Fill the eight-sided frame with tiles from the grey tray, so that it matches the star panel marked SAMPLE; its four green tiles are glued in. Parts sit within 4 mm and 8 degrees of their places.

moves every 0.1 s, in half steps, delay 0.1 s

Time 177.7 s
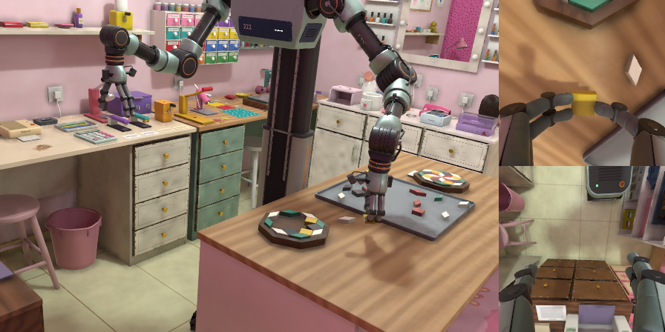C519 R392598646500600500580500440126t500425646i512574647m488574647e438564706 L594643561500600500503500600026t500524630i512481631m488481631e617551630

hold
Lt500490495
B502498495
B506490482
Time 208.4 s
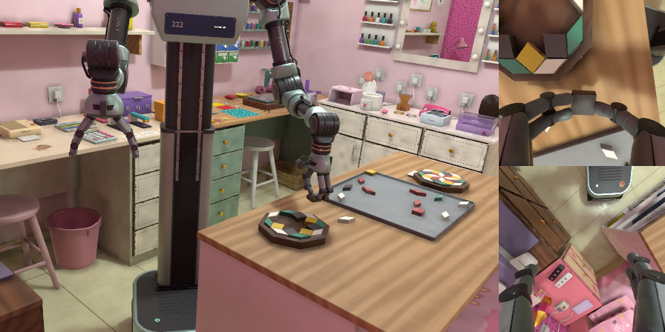C519 R414598534500600500597500523126t500425646i512574647m488574647e399564608 L556643591500600500459500591026t500524630i512480631m488480631e536574669

L419496433498496499500
L418498430498496499500
L420498431500496500500
L422500433500496500500
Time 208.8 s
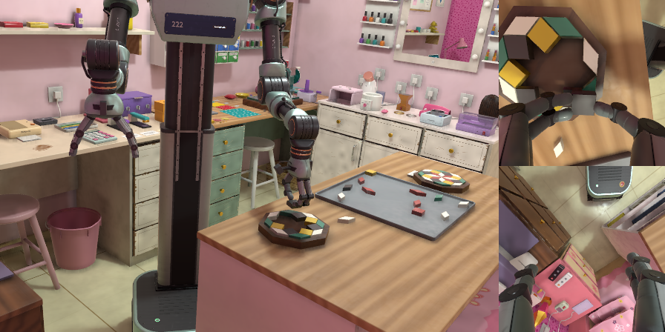C519 R414598534500600500597500523126t500425646i512574647m488574647e399564608 L539643576500600500456500590026t500524630i512480631m488480631e523574655

L439510450498496499500
L457520466
L479516485
L492504497499500502500
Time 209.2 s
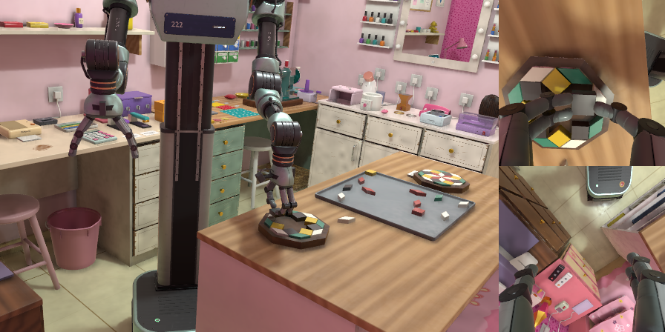C519 R414598534500600500597500523126t500425646i512574647m488574647e399564608 L528646566501600500454500589026t500524630i512480631m488480631e515569643

hold
L502496504
L503498502
L503504502
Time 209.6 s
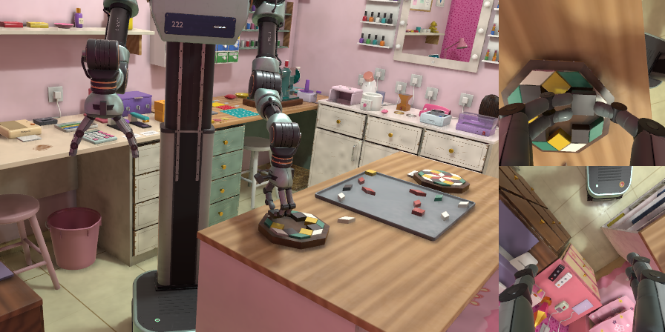C519 R414598534500600500597500523126t500425646i512574647m488574647e399564608 L528646566500600500454500589026t500524630i512480631m488480631e514569642

L504510500
L503514502
L501518503
L498512503
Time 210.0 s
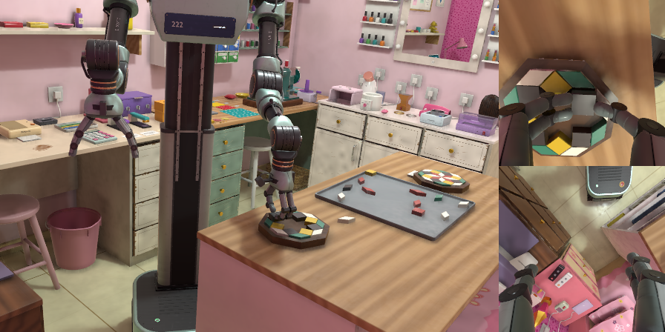C519 R414598534500600500597500523126t500425646i512574647m488574647e399564608 L528649565500600500454500589026t500524630i512480631m488480631e515568641

L496504502
hold
hold
hold
hold
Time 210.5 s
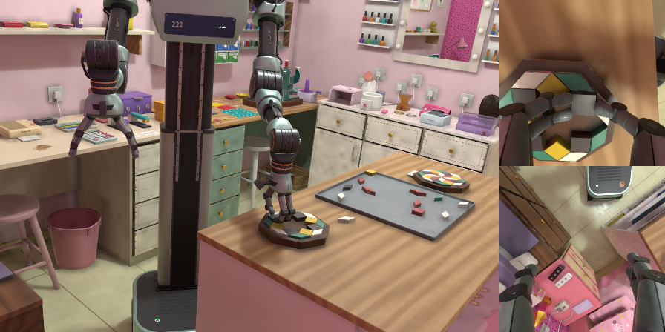C519 R414598534500600500597500523126t500425646i512574647m488574647e399564608 L528650565500600500454500589026t500524630i512480631m488480631e515568641

hold
L501498503
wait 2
L501498503t500495498i500504499m500504498
L501500503t500499500i500501500m500501500
Lt500502500i500498500m500498500
L501494503t500503500i500497500m500497500
L505470508t500505500i500495500m500494500
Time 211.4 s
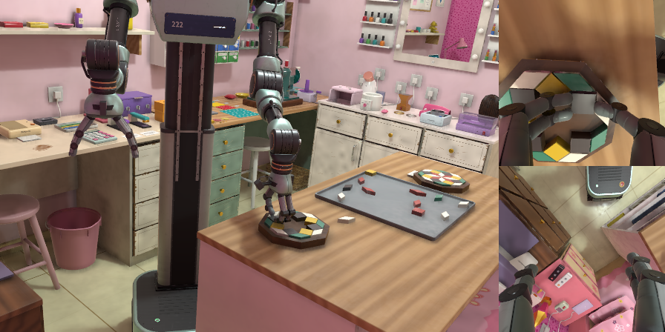C519 R414598534500600500597500523126t500425646i512574647m488574647e399564608 L528651565500600500454500589028t500525630i512480631m488480631e515568641

L513450517t500505500i500493500m500492500
L535458546500496500500t500503499
L557478575500494500500t500501499m500497499
L571494591500494500500
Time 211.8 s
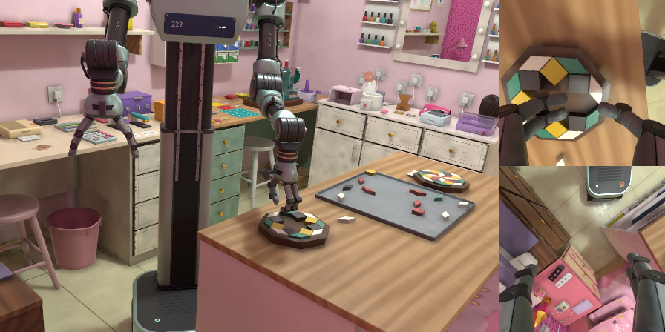C519 R414598534500600500597500523126t500425646i512574647m488574647e399564608 L533643572500600500452500588040t500530630i512473631m488472631e516571647

L572498592500494500500
L572498589502492501500
L571500591502492501500
L571500591500492500500
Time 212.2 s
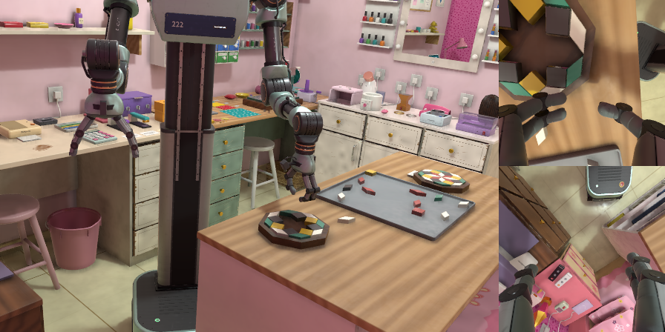C519 R414598534500600500597500523126t500425646i512574647m488574647e399564608 L548642591500600500448500585040t500530629i512472631m488472630e526576666

L571500591500494500500
L571498591500494500500
L572498592500492500500
L570498588500492500500
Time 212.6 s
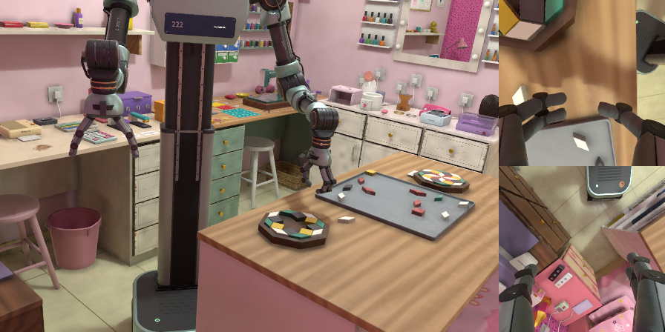C519 R414598534500600500597500523126t500425646i512574647m488574647e399564608 L563643610500600499443501583040t500530629i512472631m488472630e541574685

L570498588500492500500
L571498591500494500500
L569498590500494500500
L567498589500492500500
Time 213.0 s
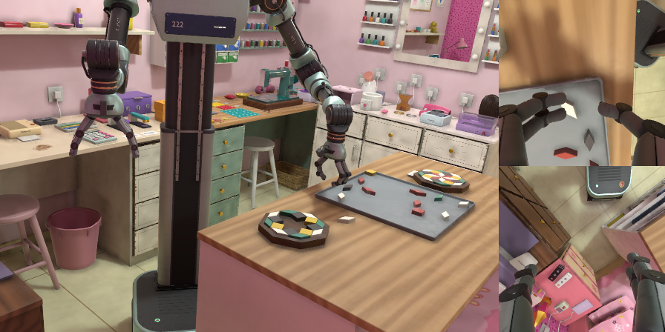C519 R415598534500600500597500523126t500425646i512574647m488574647e399564608 L578643629500600499439501579040t500530629i512472631m488472630e558562702

L569498590500492500500
L569498590500494500500
L568498587500494500500
L569498590500492500500
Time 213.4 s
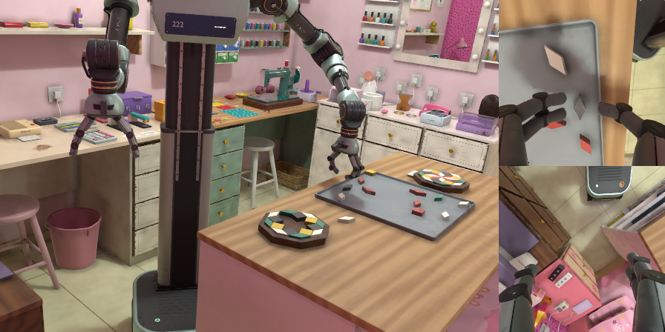C519 R415598534500600500597500523126t500425646i512574647m488574647e399564608 L592643648500600500435500576040t500530629i512472631m488472630e572544712

L569498590500492500500
L569498590500494500500
L571496591500494500500
L567496589500492500500
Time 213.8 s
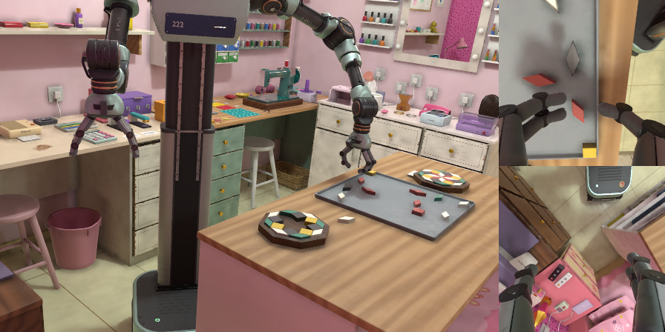C519 R415598534500600500597500523126t500425646i512574647m488574647e399564608 L607643667500600500431500573040t500530629i512472631m488472630e581526714

L567498589500492500500
L566498591500492500500
L566496591501494498500
L558496581501494498500
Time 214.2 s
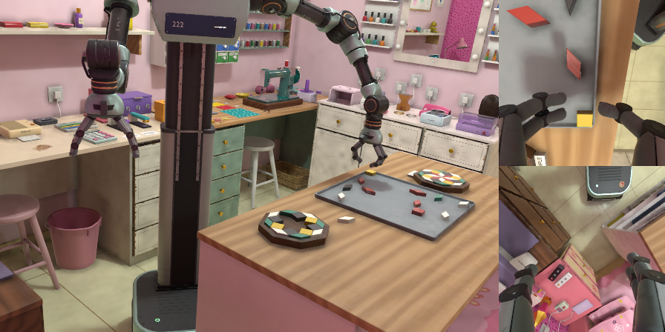C519 R415598534500600500597500523126t500425646i512574647m488574647e399564608 L622643686500600499427500569040t500530629i512472631m488472630e584520714

L549498568500494500500
L528498539
L508498514
hold
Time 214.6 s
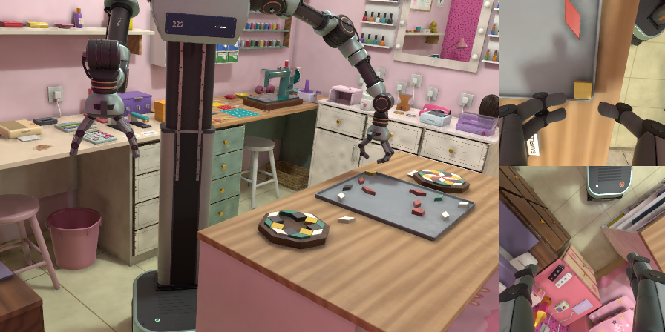C519 R415598534500600500597500523126t500425646i512574647m488574647e399564608 L631643697500600499425500566040t500530629i512472631m488472630e582524716

hold
hold
hold
hold
L494496501
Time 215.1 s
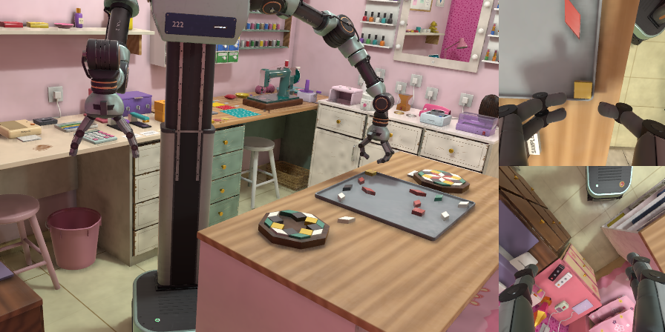C519 R415598534500600500597500523126t500425646i512574647m488574647e399564608 L631643697500600500425500566040t500530629i512472631m488472630e582524716

hold
hold
hold
L500524500
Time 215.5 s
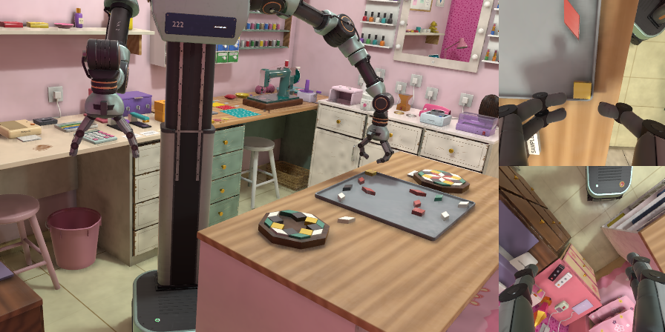C519 R415598534500600500597500523126t500425646i512574647m488574647e399564608 L630643697500600500425500566040t500530629i512472631m488472630e582523716

L500552500
L496558500
L496544500
L496522500
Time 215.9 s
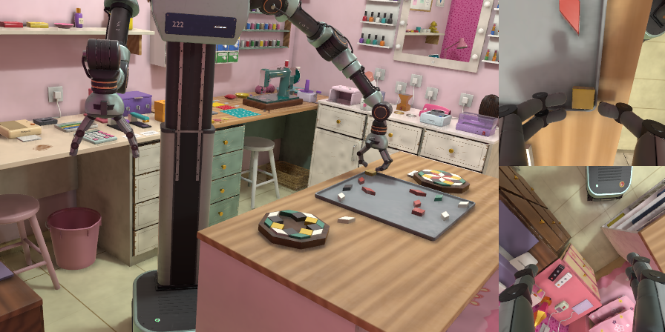C519 R415598534500600500597500523126t500425646i512574647m488574647e399564608 L630652697500600499425500566040t500530629i512472631m488472630e576536714

hold
hold
hold
Lt500494500i500505499m500504500
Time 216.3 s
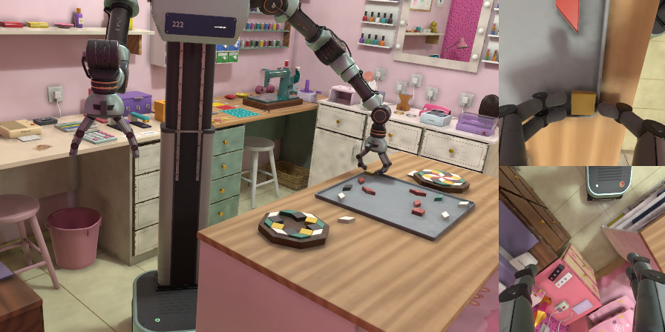C519 R415598534500600500597500523126t500425646i512574647m488574647e399564608 L630654696500600500425500566040t500530629i512472631m488472630e575540712

L499498502t500493500m500505500
Li500505500
Li500505500m500505500
Li500505500m500505500
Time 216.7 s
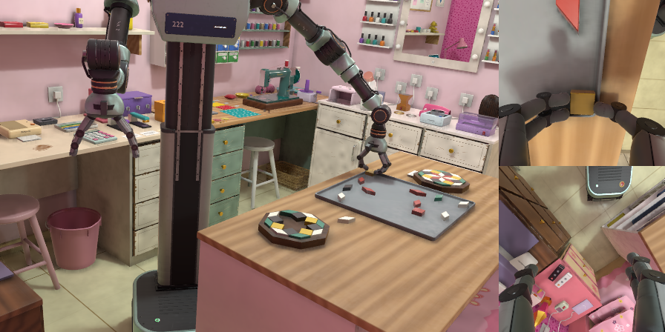C519 R415598534500600500597500523126t500425646i512574647m488574647e399564608 L630654696500600500425500566029t500523629i512477630m488477630e575540712

Lt500498500i500505500m500505500
Lt500502500i500501500m500500501
Lt500498498i500502499m500501499
Lt500495497i500504498m500504498
Lt500491496i500507497m500507497
hold
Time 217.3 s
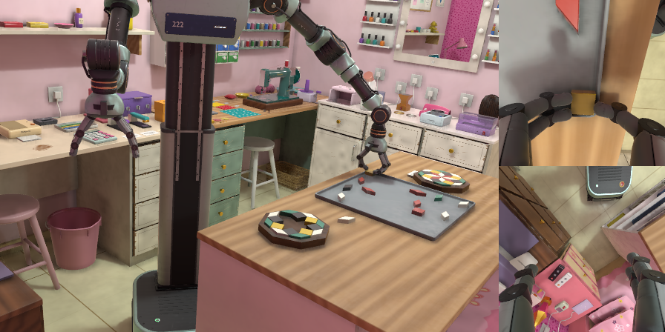C519 R415598534500600500597500523126t500425646i512574647m488574647e399564608 L630654696500600500425500566027t500524629i512480631m488480631e575540712

Li500508497
hold
L497496501
L499488502
L499464502
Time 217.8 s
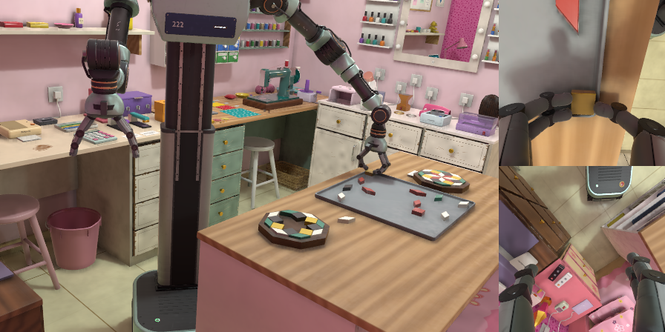C519 R415598534500600500597500523126t500425646i512574647m488574647e399564608 L630654696500600500425500566026t500524630i512480631m488480631e575540712

L494440494
L471442468500496500500
L445460437500492500500
L430478416500492500500
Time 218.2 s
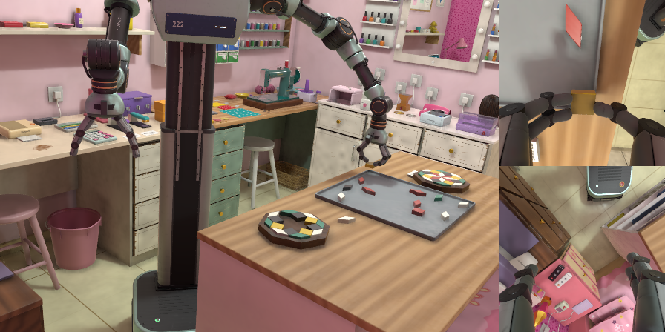C519 R415598534500600500597500523126t500425646i512574647m488574647e399564608 L627644692501600500424500565026t500524630i512480631m488480631e580526716

L424492410499492502500
L426498411499490502500
L426498411499490502500
L426496411500490500500
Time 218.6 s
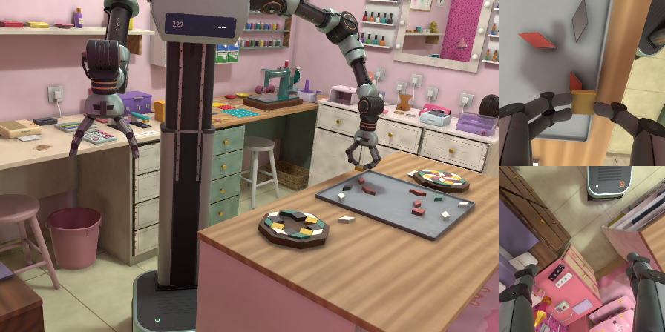C519 R415598534500600500597500523126t500425646i512574647m488574647e399564608 L612643672500600500420500560026t500524630i512480631m488480631e584521714

L427496412500490500500
L427496410500490500500
L427498410500490500500
L427498410500490500500
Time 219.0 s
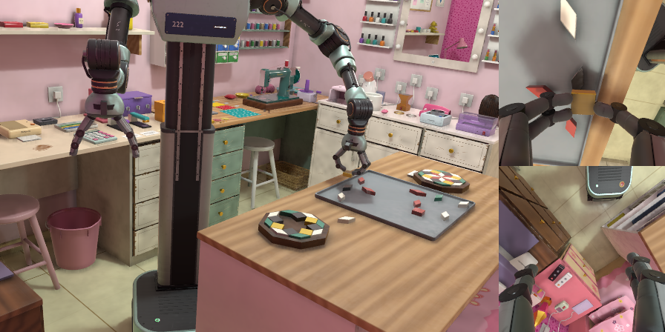C519 R415598534500600500597500523126t500425646i512574647m488574647e399564608 L597643653500600500416500554026t500524630i512480631m488480631e578534714

L427498412498492499500
L424498410498492499500
L427498412500492500500
L425498409500490500500
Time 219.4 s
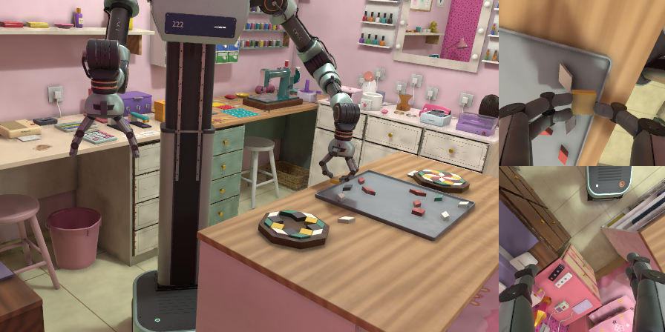C519 R415598534500600500597500523126t500425646i512574647m488574647e399564608 L582643634500600500413500549026t500524630i512481631m488480631e565554708

L427498412500490500500
L426498411500492500500
L426498411500492500500
L426498411500490500500
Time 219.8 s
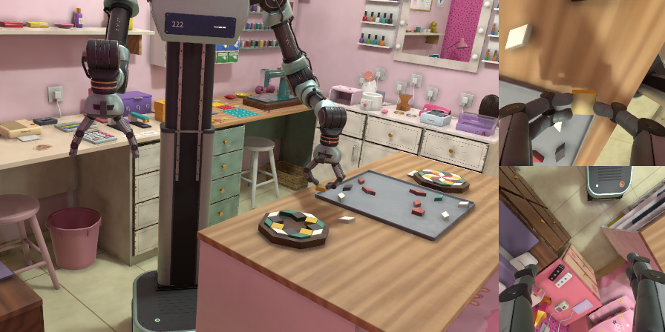C519 R415598534500600500597500523126t500425646i512574647m488574647e399564608 L566643614500600500410500543019t500520628i512483630m488483629e549569693

L429498413500490500500t500496499i500504499m500504499
L427498410498492499500t500502503i500500502m500500502
L427498412498492499500t500500504i500502503m500502503
L452498444500494500500t500498503i500502502m500502502
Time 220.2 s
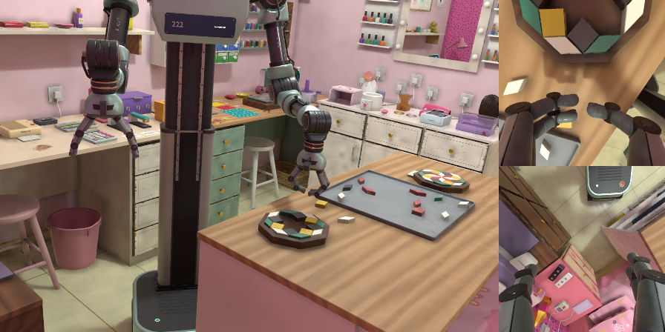C519 R414598534500600500597500523126t500425646i512574647m488574647e399564608 L551643595500600500407500537011t500516628i512488629m488487629e533576674

L480498478t500495501i500504501m500504501
Lt500495500i500505500m500505500
Lt500495500i500505500m500505500
L501498503t500496500i500505500m500505500
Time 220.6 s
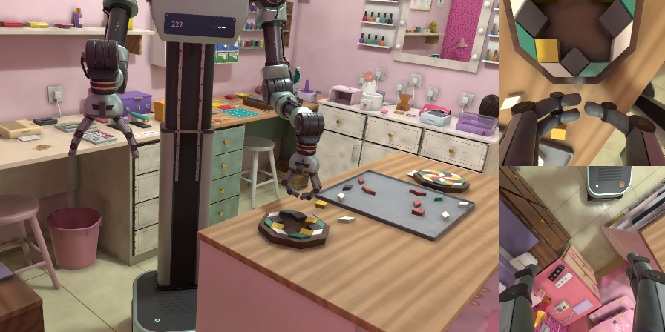C519 R414598534500600500597500523126t500425646i512574647m488574647e399564608 L547643589500600500406500535002t500511629i512492631m488491631e527576666

L506498506t500507500i500490500m500491500
L518498521500502500500t500517501i500481500m500483500
L535498538500504500500t500519501m500480500
L552498553500506500500t500513500i500486500
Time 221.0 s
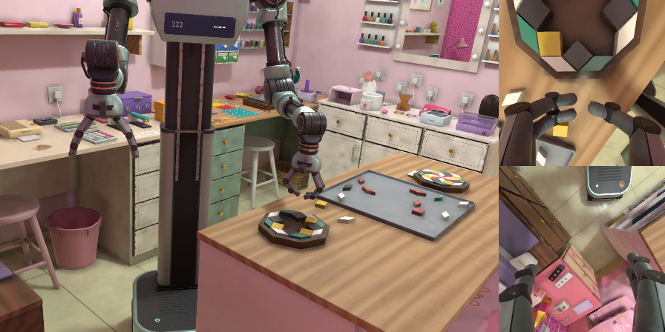C519 R414598534500600500597500523126t500425646i512574647m488574647e399564608 L550643592500600500407500536021t500520630i512482631m488482631e529576668

L563498565500508500500
L565498569500508500500
L560498563499508502500
L548498551
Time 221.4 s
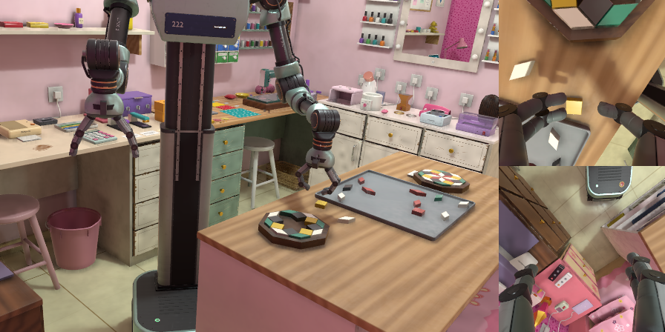C519 R414598534500600500597500523126t500425646i512574647m488574647e399564608 L563643606500600500409500541040t500529630i512472631m488472631e540574680

L532498536500504500500
L516498519
hold
hold
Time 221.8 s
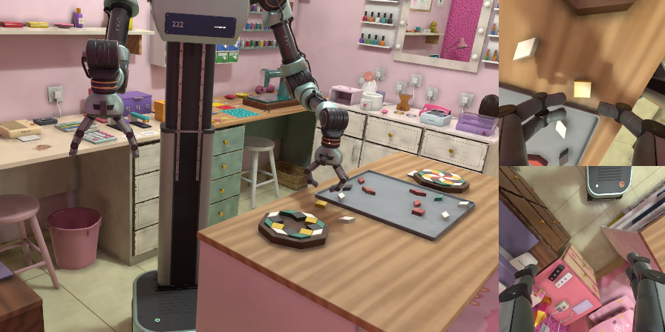C519 R414598534500600500597500523126t500425646i512574647m488574647e399564608 L569643612500600500410500543040t500530630i512472631m488472631e548571687

L497530501
L497560498500498500500
L497564498
L497548501
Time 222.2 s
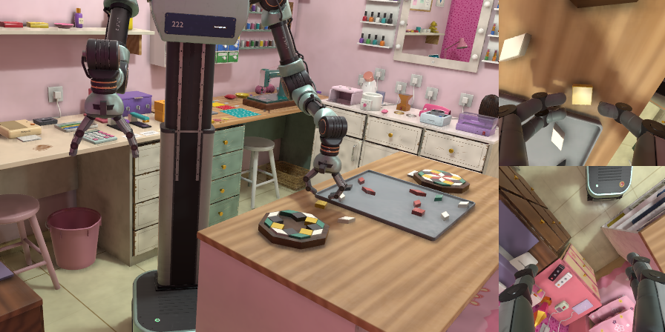C519 R414598534500600500597500523126t500425646i512574647m488574647e399564608 L568651611499600500409499542040t500529630i512472631m488472631e545572685

L499524502
L499506502
hold
hold
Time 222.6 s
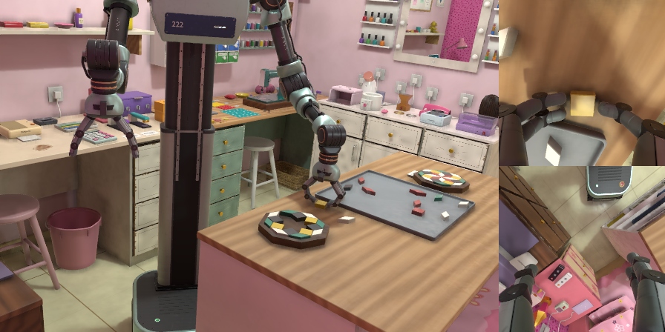C519 R414598534500600500597500523126t500425646i512574647m488574647e399564608 L568656611500600500409499542040t500529630i512472631m488472631e543573683

hold
hold
L502500501
hold
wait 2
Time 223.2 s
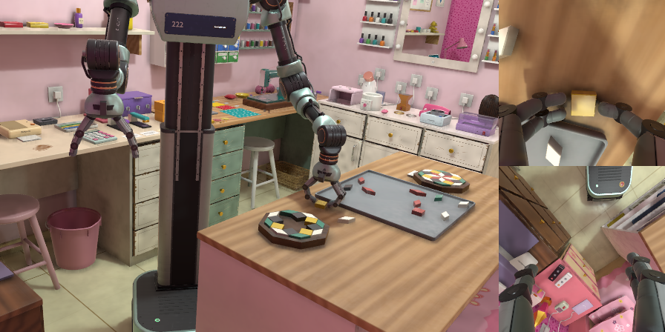C519 R414598534500600500597500523126t500425646i512574647m488574647e399564608 L569656611500600500409500542040t500529630i512472631m488472631e543573682

Lt500492500i500505500m500505500
hold
Li500505500m500505500
Li500505500m500505500
Lt500504500i500505500m500501500
L499498502t500502499i500501499m500502499
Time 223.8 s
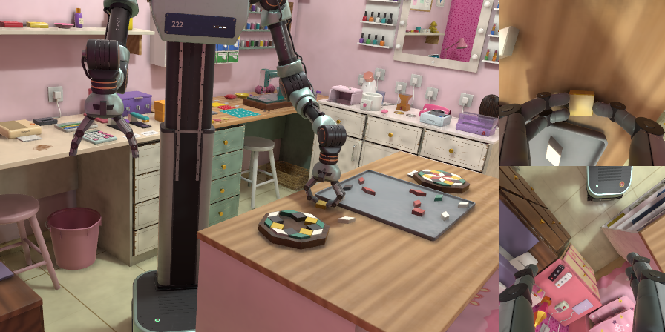C519 R414598534500600500597500523126t500425646i512574647m488574647e399564608 L569656611500600500409500542028t500523630i512477631m488477631e543573683

Lt500499498i500501499
Li500501499m500502499
Lt500496499i500503499m500504499
Lt500497499m500503499
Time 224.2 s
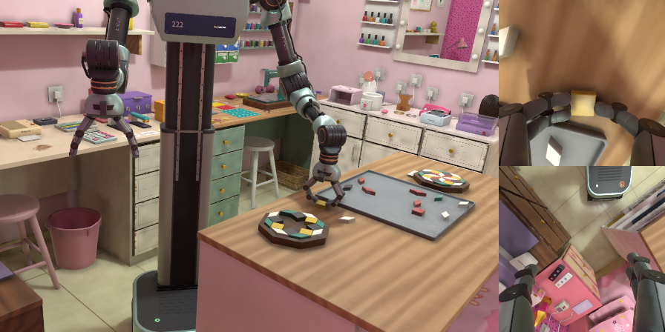C519 R414598534500600500597500523126t500425646i512574647m488574647e399564608 L569656611500600500409500542028t500524629i512479630m488479630e543573683

Li500503499m500503499
L499496502t500496499i500504499m500504499
L499480502t500495498
L499454502t500494498i500504499m500505499
L487440490
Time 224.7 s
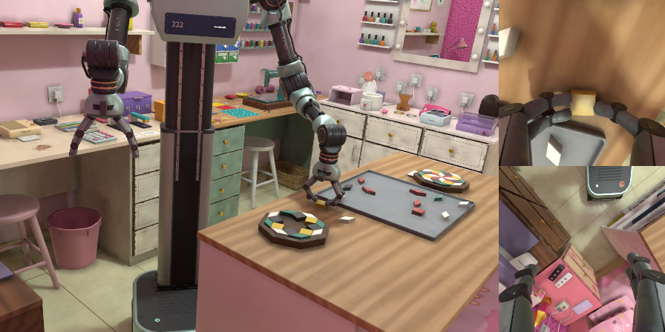C519 R414598534500600500597500523126t500425646i512574647m488574647e399564608 L569655611500600500409500542027t500524629i512480630m488480630e544573683

L468438468498496499500t500493497i500506498m500506498
L448456447500494500500
L434476428500492500500t500492496i500507497m500507497
L425494420500492500500
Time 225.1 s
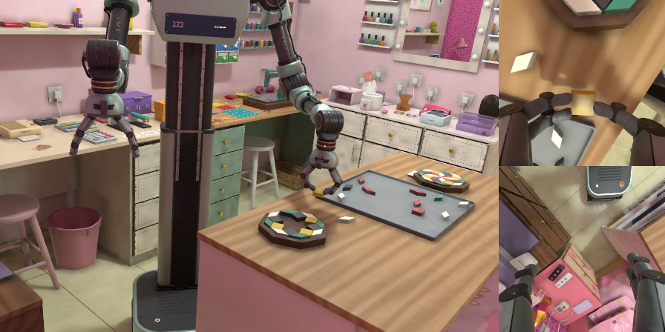C519 R415598534500600500597500523126t500425646i512574647m488574647e399564608 L563643605500600499408500540026t500523630i512480631m488480631e541574681

L425498420501492498500
L427498424501492498500
L426496426500492500500
L432496432500492500500
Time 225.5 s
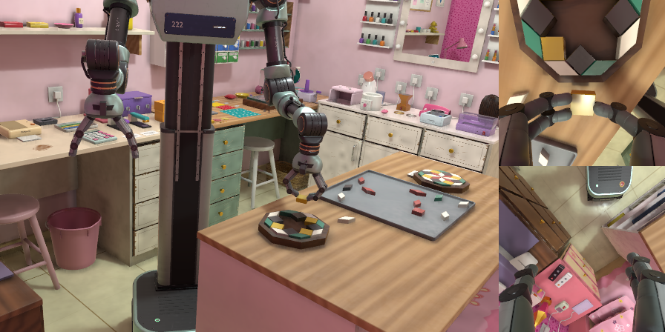C519 R414598534500600500597500523126t500425646i512574647m488574647e399564608 L547643587500600500406500535026t500523630i512480631m488480631e527576664

L443496441498494499500
L460498459497496501500
L483498482
L497498498500498500500
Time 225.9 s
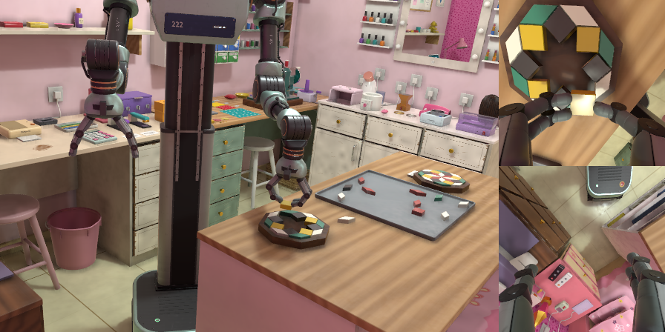C519 R414598534500600500597500523126t500425646i512574647m488574647e399564608 L535643574500600500405500530026t500523630i512480631m488480631e518573652

hold
hold
L502514504
L501526506
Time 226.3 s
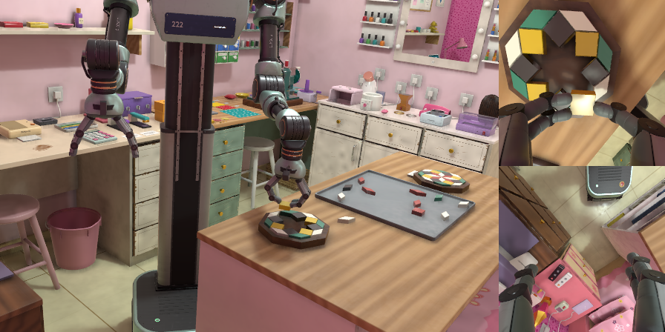C519 R414598534500600500597500523126t500425646i512574647m488574647e399564608 L535643574500600500404500529026t500523630i512480631m488480631e518573651

L500520504
hold
hold
hold
